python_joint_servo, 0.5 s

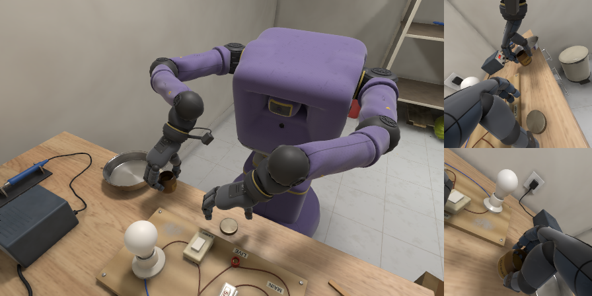R joints 109 28 -86 84 56 -86 76, 702 -170 864, -1 -1 -100, 94 -34 -1, 37, tips 15 10 106, 26 63 106, 7 63 106. L joints 106 7 -78 45 101 -66 -32, 715 19 863, -1 -1 -100, -40 91 0, 76, tips 17 6 105, 26 -86 107, 7 -86 107. Torso joints 153. Camera 1034 158 1329, -70 -35 -62, -47 88 3
right.servo_j([1.904, 0.483, -1.505, 1.468, 0.976, -1.507, 1.319])
right.gripper.move(0.037)
right.move_thumb(0.015, 0.010, 0.106)
right.move_index(0.026, 0.063, 0.106)
right.move_middle(0.007, 0.063, 0.106)
left.servo_j([1.851, 0.127, -1.358, 0.780, 1.757, -1.155, -0.558])
left.gripper.move(0.076)
left.move_thumb(0.017, 0.006, 0.105)
left.move_index(0.026, -0.086, 0.107)
left.move_middle(0.007, -0.086, 0.107)
torso.move(0.153)

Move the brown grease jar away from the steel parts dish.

right.servo_j([1.883, 0.376, -1.518, 1.455, 0.986, -1.383, 1.194])
right.gripper.move(0.022)
right.move_thumb(0.021, 0.045, 0.096)
right.move_index(0.026, 0.038, 0.096)
right.move_middle(0.007, 0.049, 0.102)
left.servo_j([1.858, 0.135, -1.358, 0.800, 1.756, -1.159, -0.542])
